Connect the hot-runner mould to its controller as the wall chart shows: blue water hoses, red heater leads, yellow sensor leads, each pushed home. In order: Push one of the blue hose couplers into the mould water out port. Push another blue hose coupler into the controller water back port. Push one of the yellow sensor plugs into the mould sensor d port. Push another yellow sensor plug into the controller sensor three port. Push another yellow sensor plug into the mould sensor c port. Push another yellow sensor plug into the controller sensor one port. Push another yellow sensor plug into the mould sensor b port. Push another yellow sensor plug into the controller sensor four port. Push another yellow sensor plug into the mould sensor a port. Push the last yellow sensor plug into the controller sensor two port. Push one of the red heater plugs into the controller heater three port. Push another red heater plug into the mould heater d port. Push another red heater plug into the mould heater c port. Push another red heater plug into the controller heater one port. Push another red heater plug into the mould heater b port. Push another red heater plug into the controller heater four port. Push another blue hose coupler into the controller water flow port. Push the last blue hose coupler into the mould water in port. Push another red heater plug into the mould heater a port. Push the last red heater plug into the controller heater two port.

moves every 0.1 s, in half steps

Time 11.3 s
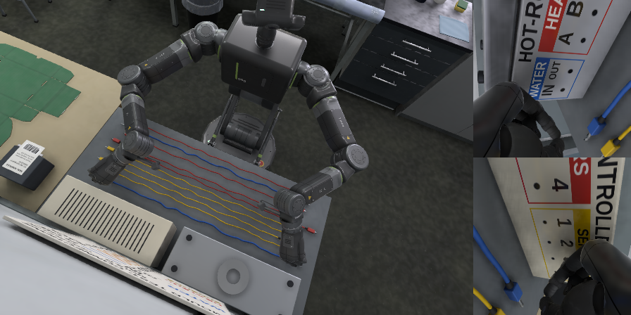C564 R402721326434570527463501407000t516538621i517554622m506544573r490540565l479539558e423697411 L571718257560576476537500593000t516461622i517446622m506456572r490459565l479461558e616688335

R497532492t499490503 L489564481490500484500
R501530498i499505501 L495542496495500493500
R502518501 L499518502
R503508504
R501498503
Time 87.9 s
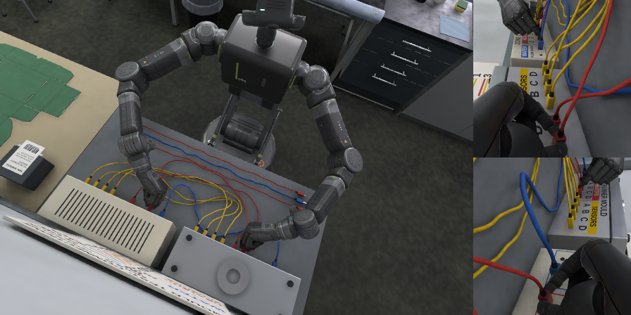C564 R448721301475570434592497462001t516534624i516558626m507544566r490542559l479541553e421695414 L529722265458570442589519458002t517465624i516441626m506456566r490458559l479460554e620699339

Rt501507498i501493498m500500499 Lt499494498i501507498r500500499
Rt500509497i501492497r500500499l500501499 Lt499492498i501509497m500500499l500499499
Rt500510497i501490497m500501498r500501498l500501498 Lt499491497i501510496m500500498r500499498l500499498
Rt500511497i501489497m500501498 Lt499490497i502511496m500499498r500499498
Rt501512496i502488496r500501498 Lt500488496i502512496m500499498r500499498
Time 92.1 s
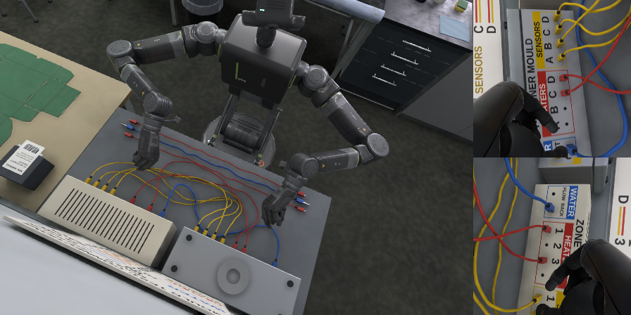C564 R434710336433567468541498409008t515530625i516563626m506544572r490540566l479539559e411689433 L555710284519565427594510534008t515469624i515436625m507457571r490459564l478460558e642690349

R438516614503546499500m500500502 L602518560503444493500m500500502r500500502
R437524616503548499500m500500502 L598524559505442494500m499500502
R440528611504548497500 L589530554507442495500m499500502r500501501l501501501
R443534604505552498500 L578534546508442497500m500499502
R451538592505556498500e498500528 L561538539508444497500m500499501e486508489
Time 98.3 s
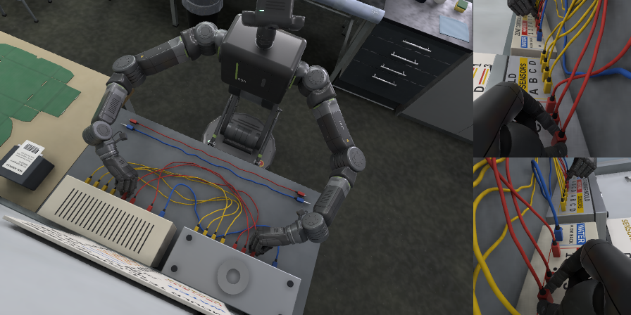C564 R425722310488570430593483467001t516535624i516558626m507544566r490542559l479541553e415698425 L537723262461571442590519462002t516465624i516441626m507456566r490458559l478460553e623699340

hold
Rt500507498i501492498m500500499r500500499 Lt499494498i500506498
Rt499508497i501491497m500501498r500501498l500501499 L499498497t499492498i500507498m500500499l501499499
Rt499510497i502490497 Lt499491497i501509497m500499498r500499499
Rt499511497i502489496m500501498r500501498l500501498 Lt500490497i502510497r500499498l500499498
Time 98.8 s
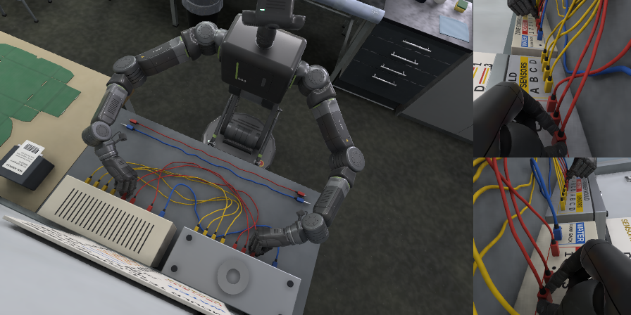C564 R424721310489570430593483467001t517535624i516558625m507545565r490542558l478541552e416698424 L537722261461571442590519462001t516465624i516441625m507456565r490458558l479459553e621698339

Rt499512496i502488495 Lt500489496i502512496m500499498
R497500496t500521492i503479491 L499498497t500481493i503520492m500500499
R496500494t502531486i506470485 L499498493t502471486i505530485
R493500492t502532485i505469484 L499498488t502469485i506531484
R492500489i504469483 L498500486m500500499
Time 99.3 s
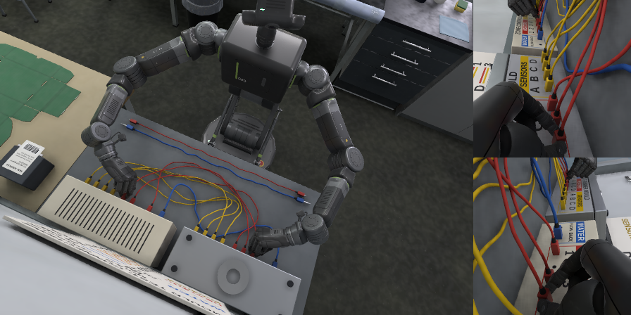C564 R424721309489571430593483468000t516536624i516557625m507545564r490543556l478542551e416698423 L536722261461571442590519461000t517463623i517442625m507455564r490457557l478458551e621698339

R489500486m500500499 L499500484i506532484
R488502483 L497500483t502471486r499499499
R488502483e505494485 L496500480
R488502483e504492487 L494502480
L496500480
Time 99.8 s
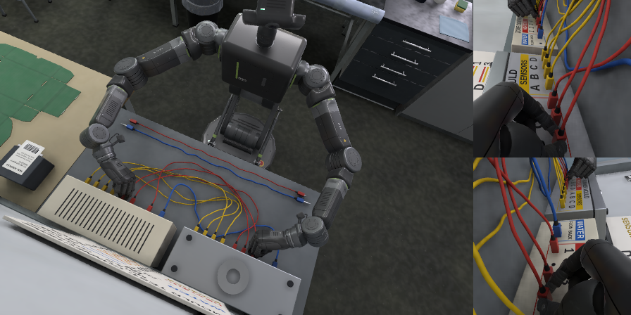C564 R423721308489571430593483468000t517537624i517558625m507545563r490543556l478542551e417697420 L536722259460572442590519461000t517463623i516442626m507455563r489457556l478458551e618698338

L497500483
hold
hold
R494502499 L501500498e512492503
R500502509 L505500509
R501502512 L504500511
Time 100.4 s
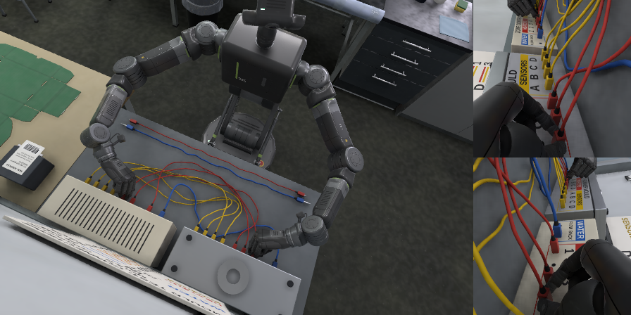C564 R424721308489570430593483468000t516537624i516558625m507545563r490543556l478542551e417697422 L536722260461571442590519462000t516463623i516442626m507455563r489457556l478458551e620698338

hold
Rt504531485
Lt503477491i505526488l500500499
Lt503483493i504521491m500500499r500500499
R499496506t502517494i503483493 L503494504t502491497i502511496
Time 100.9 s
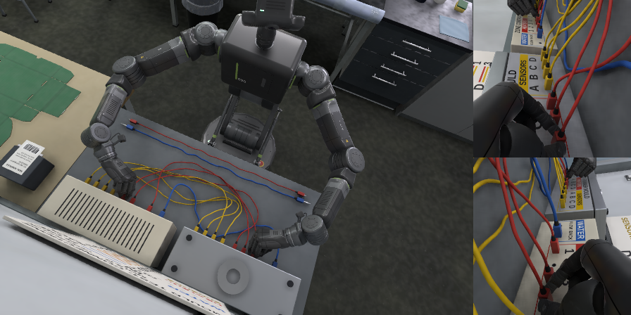C564 R424722308488570430593483467000t516536624i516558625m507545563r490543556l478542551e416697423 L536723260461571442591519462000t516464623i517442626m507455562r490457555l478458550e621698339

R500492504t500501500i500499500 L502490505t500499500i499500500m500500501r500500501l500500501
R501484507499506502500t500499500i500501500 L503482508501494498500t499500500i499499500m500500501r500500501
R505474509498518504500t500499500i499501500 L503470512499484497500t500501500i499499500
R507464519497532505500t500498499i500501499 L507462519500470496500t500501499i500499499
R509460531497542507500i500501499 L514460527500462496500t500502499i499498499
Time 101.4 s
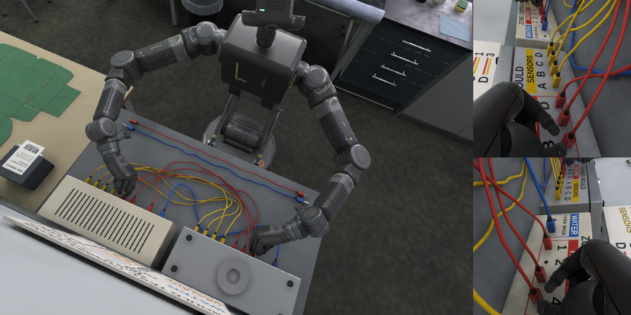C564 R424717311477569432588485455004t516534624i516560625m507545563r490543556l478542551e414694427 L538718262470572437595516474004t515466623i516440625m507455563r490457556l477458551e625695340

R510462543497546507500t500496500i500503500m500500502r500499504l500500502 L519462534503458495500t500503500i500497500m500500502r500500503l501501503
R510466558497546505500i499502501m500499507l500499503 L528464543502456496500t500503501m500501507r500502506
R505472571500546504500i499501500m500499505l501497504 L536470551502456496500m500501505r500501503l501502505e547476523
R498476586502550505500t499499501i499500500m499499507r500497504l501498505 L549474559502452496500m500503505r500503504l500500503e547488527
R491482602501554507500r500498504l500500503 L563480573501448494500m500501504r500502504l500500503
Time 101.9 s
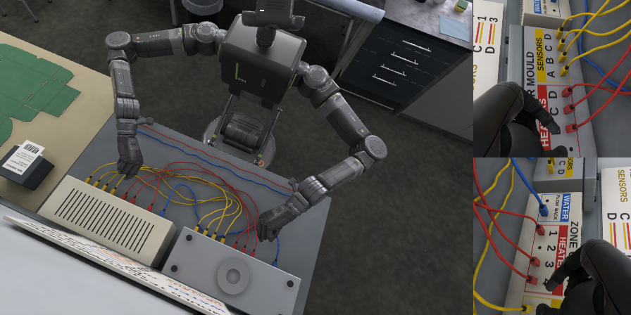C564 R424710326450567445566489426008t515530624i515563626m506544571r490540562l479539557e408686442 L547711273497573432599513509007t515469624i516437626m507458570r490460563l478460557e637688345

R483488618502558505500m500500505l500500503 L577488584501442494500
R479498632505560504500m500500502r500500502 L587502591501440494500
R478506634507560503500m500500502r500500502 L592512591503440495500m499499502r500499502l501500501
R477518635507560503500l500500501e499490557 L596520591503440493500
R478524629508560502500r500501501 L592528586504438491500
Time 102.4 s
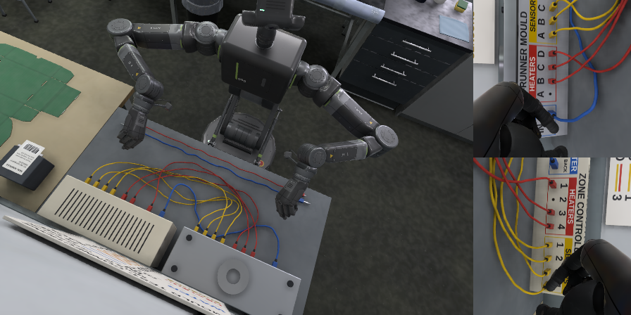C564 R419712357429566476526493404008t515530625i515563626m506543574r490540566l478539559e407686458 L569713294531573439585508553008t515469624i516437626m506457573r490460566l479460559e649686355

R478532623510564498500 L581534581504436491500m500500501l500501501
R484538608509566495500 L566540570504436491500e486510489
R489544583510564494500 L547542554503440490500e467514471
R492542558508560493500 L533542538503442490500e451522459
R497538534508554493500 L517538524503448493500e444528455
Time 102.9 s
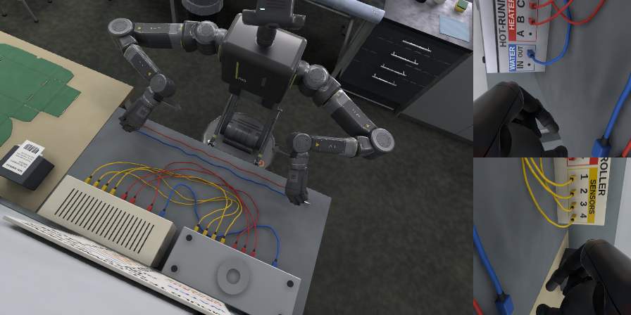C564 R416720379430569515477498403008t515530625i515563626m506543574r490540566l478539559e407687459 L583721308559571462551504586007t515469624i516437626m506457574r490460566l478461560e647689353

R500534518505544494500 L508534515503458493500
R503532508504526495500 L502532510503476495500
R502530505 L501528507502490496500
L502516505
R501506503
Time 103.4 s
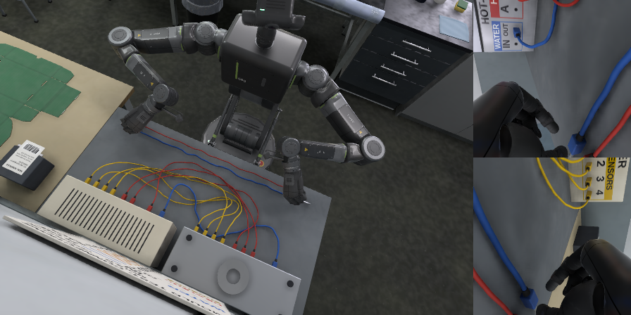C564 R416727381435571527462501407008t515530625i515563626m506543574r490540566l478539559e408690453 L584727310566570472538501593007t515469624i516437626m506457574r490460566l478461560e640693349

hold
hold
R499510502 L504510500500496500500t500501500i499499500
R500518504t500499500i500502500 L506520501500492500500t500502500
R500526504 L505528503i500499500
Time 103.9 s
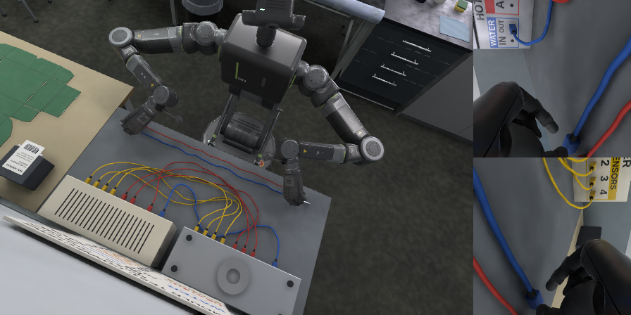C564 R416729381435571527462501407009t515530625i515564626m506543575r490540566l478539559e408691453 L585730310566570474535501594009t515470624i515436626m506457574r490460566l478461560e640694349

R500524504 L503526504502496501500
R501518503 L501518503
R501506503
R502498501499500502500
L501498503
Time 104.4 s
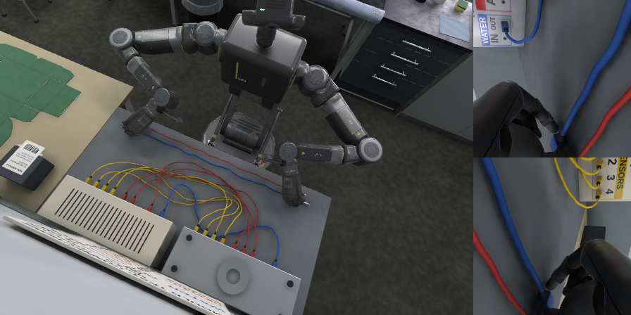C564 R416732381434570527462501407010t515529625i515565626m506544575r490540566l478539559e408692453 L585733310566571476534500594010t515471624i516436626m506457574r490460566l478461560e639696349

hold
R499498502
hold
Rt500507500i500494500 Lt500495500i500506500
R502500501 L502500501
Rt500507500i500494500 Lt500495500i500507499
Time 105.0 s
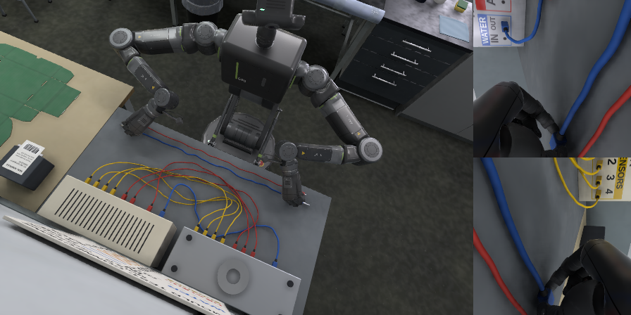C564 R415732381434570527462501407004t515533625i515561626m506544575r490540566l478539559e408692453 L585733311566571476534500594005t515468624i516440626m506457574r490460566l478461560e639696349

Rt501503499i501497499 L502502501t501500500i500503499
Rt501507497i501493497m500500498r500500499l501500499 Lt501495499i501506498m500500499r500500499l501500499
R502498501t502511496i502489496m500500497r500500497l501500497 L501500503t501491497i502510497m500500497r500500497l501500497
R504488500501494498500t502513496i502488496m500500497 L499492502500506500500t501488496i502512496
R506476496499484497500m500500497r500500497l501500497 L496482503501514503500m500500497r500500497l501500497
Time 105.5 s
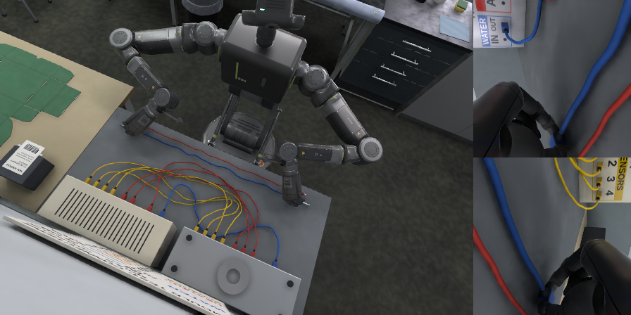C564 R416732381434571526464501407002t515535624i516560625m506544572r490540563l479539557e408692453 L585733310566571474536501593003t515467624i516442626m506456572r490460564l479461557e640696349

R512458488500470496500m500500497r500500497 L494468499502524505500i502512496m500500497r500500497
R521446475499458493500m500500497r500500497l500500498 L489456495501534507500t501493498i502509497m500500497r500500497l501500498
R536438453499448493500 L485448486503542508500t501496499i501506498m500500497r500500497l500500498
R553440432499446493500m500500497r500500497l500500498 L482446473503546508500t501494499m500500497l500499498
R566448414501448494500 L481448462505548509500t501492498i500507498m500500497r500499498
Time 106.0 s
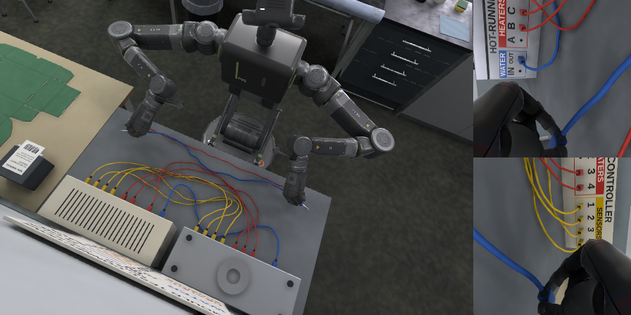C564 R424720370433574502500502400002t515535624i516560625m507544567r491540559l479539554e407687457 L580723306552574458562501579004t515468624i516442625m506456567r490460560l479460553e648689354

R574458402501454494500m500500497r500501497l500501498e503494424 L480452450503550508500t501490498i501508498m500500497r500499498l500499499
R578466398500458496500e509496409 L480458439503550508500t501490497i501510497r500499498l500499498
R581472397500462496500m500500497r499501499l500501499e514498402 L482464431501550507500t501489497i502511496m500499498
R584478400500462496500e519502405 L483470425502550505500i502512496m500499498r500499498l500499499
R584482400499464497500m500501498r499501499l500501499e526502406 L486474420502550505500
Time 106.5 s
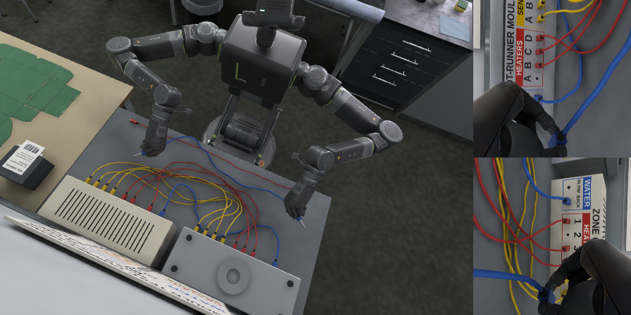C564 R442713346438576481532503405002t514535624i516560625m507544563r490541557l478541552e410687436 L575715290529578444587503549004t515467624i516442626m506455563r490458557l478458551e653685360

R585486403499464497500e530502410 L487484416502550505500r499499499
R583490402499464497500e535502413 L489494417499550506500
R583494402499462497500t503512496r500502499 L491504418499550506500
R579502401498460499500 L491514422497550505500
R575512401498456499500 L492520429497550505500
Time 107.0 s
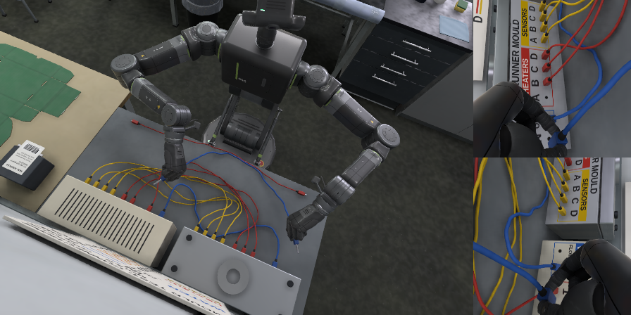C564 R462712322447577464559502419002t515535624i516560625m507545563r490543556l478542551e418687415 L571716271502579438599507511004t515467624i516442626m506455563r490458556l478458551e650685356

R569524398498450499500 L490524438496550505500
R553532408496444498500 L489524448496550505500e454522462
R532536424496444500500 L491524460495548506500
R510532447494448499500 L492520471495542506500
R496526467494454499500 L493518481496538505500t501490497i501509497r500499499
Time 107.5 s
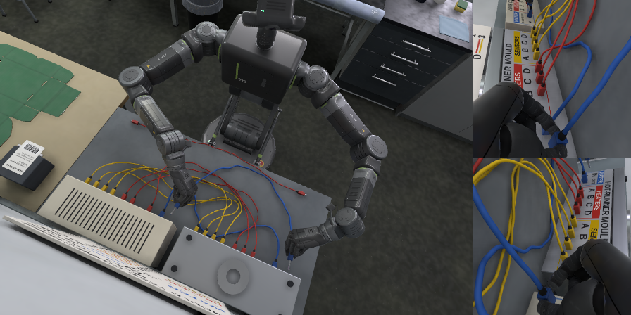C564 R472720302467576444587501451002t516535624i516560625m507545563r490543556l478542551e426691405 L568722260475576440596511474004t515467624i516442626m506455563r490458556l478458551e640691348

R490516480495466497500 L495510487496528503500t501494498i501506498r500499500
R488506483498480499500 L493504488t501495499i501505499m500500501r500500501l501501501
R493500488 L494498490m500501502r500501502l501501502
R496498494 Lm500501503
Li501506498r500500502
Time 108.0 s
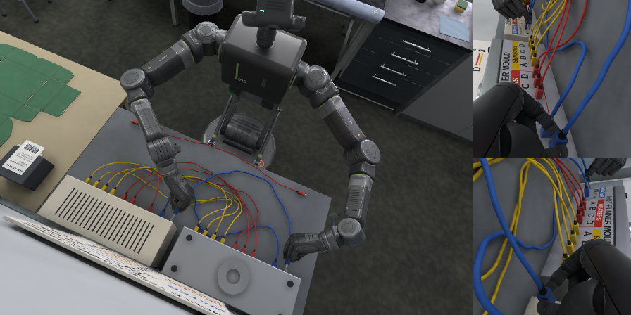C564 R471721298475576440592500462002t516535624i516560625m507545563r490543556l478542551e427692404 L567723257469575442593512465004t515467624i516441626m506456565r490458558l479459553e634693344

hold
hold
hold
hold
R496498505 L498496504
hold
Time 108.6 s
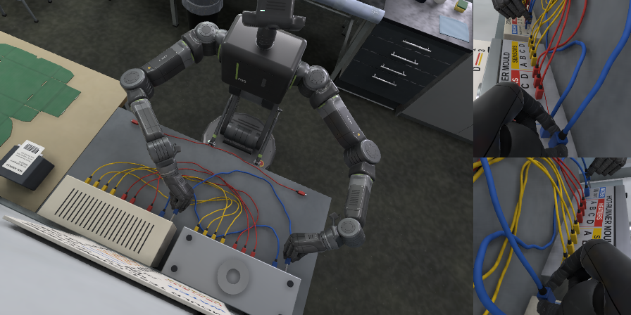C564 R470721299475576440592500462002t516535624i516560625m507545563r490543556l478542551e427692404 L567723257469575442593512465004t516467625i516441626m506456566r490458559l479459553e634693344

hold
hold
R498496499503500499500 L496496498509504495500
R496496498506498496500t501512496i502487496 L495494496517506493500t500494498
R496496498509498495500 L494492495518508491500
R496498500 L495492497514506494500
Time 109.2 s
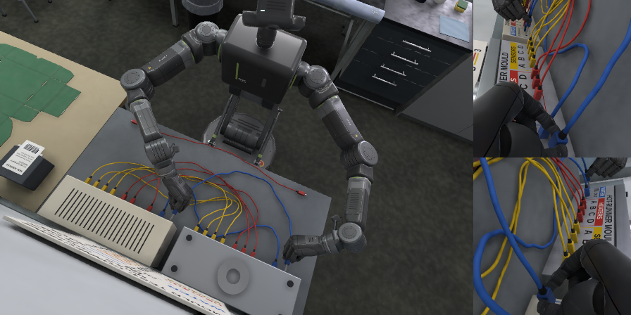C564 R470721298476578442593500462002t516535624i516560626m507545563r490543556l478542551e428692403 L566723257470581449592511463004t515467624i516441626m506456566r490458559l479459553e629691341

R499496497503498499500i502486495 L493494497
R498496495e507492490 L495496493
R494498488 L493498488
R493498488 L492496485
R494498490 L492496489
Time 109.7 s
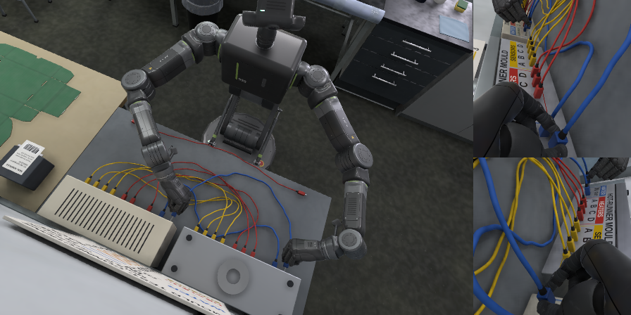C564 R469721296477579443593500463002t516535624i516560625m507545563r490543556l478542551e429691401 L565723255470583452592511462004t515467624i516441626m506456566r490458559l479459553e623690338

hold
hold
L499496502
R500498504
hold
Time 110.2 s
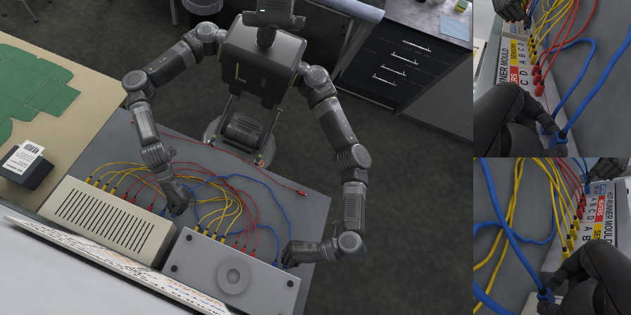C564 R469721295477579443593500463002t516535624i516559625m507545563r490543556l478542551e430691401 L565723253470583452592511462004t516467624i516441626m506456566r490458559l479459553e621689337

hold
R496498498t501521492i504479491m500500501r500500501l500500501 L496496498t500490497i501510496r500500499
R495498493t503531486i506469485 L496498494t500485495i502516494m500500499l500500499
R492498489t503532485i505468484 L494498488t501483494i503517493m500499498r500499498
R493498488i504468483l501500499 L494498486t501480493i504520492r500499498l500499498
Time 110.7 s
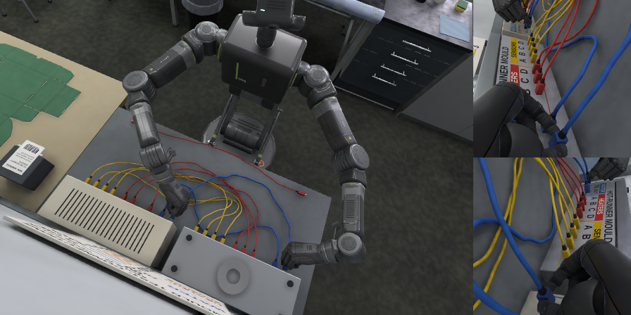C564 R468721294477579443593500463001t516535624i516559625m507545563r490543557l478542552e430691400 L564723252470583452592511462003t516466624i517442625m506455565r490458558l478459552e619689336

R487498485t503532485m500500499r500500499 L493498483t501477491i504523490m500499498r500499498
R487498485 L493496483t502474490i503526488
R487498485 L493498483t501472488i502530485
R486498482 L493500481t502470486i505532483
R484500479 L493500479
